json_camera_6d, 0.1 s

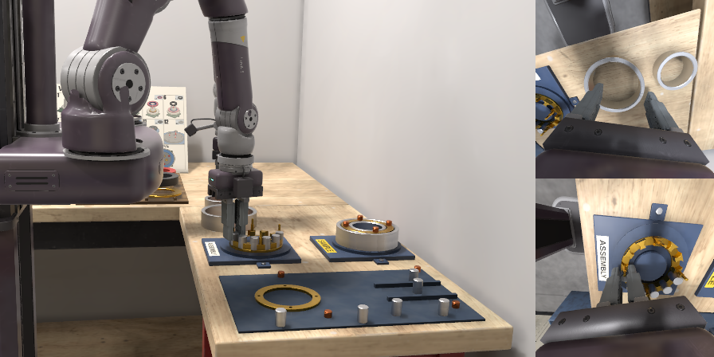R -65 104 1248, -3 98 20, 90 -6 44, 15. L -92 23 1475, -4 98 19, 22 -18 96, 73. Base. Camera 390, 4 -98 -19
{"right": {"position": [-0.065, 0.104, 1.248], "rotation": [-0.444, -0.191, 0.875, 0.895, -0.059, 0.441], "gripper": 0.015}, "left": {"position": [-0.092, 0.023, 1.475], "rotation": [-0.974, -0.077, 0.213, 0.223, -0.176, 0.959], "gripper": 0.073}, "base": [0.000, 0.000, 0.000]}

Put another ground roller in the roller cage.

{"right": {"position": [-0.065, 0.105, 1.248], "rotation": [-0.444, -0.191, 0.875, 0.895, -0.058, 0.442], "gripper": 0.030}, "left": {"position": [-0.091, 0.023, 1.475], "rotation": [-0.974, -0.077, 0.213, 0.223, -0.176, 0.959], "gripper": 0.073}, "base": [0.000, 0.000, 0.000]}
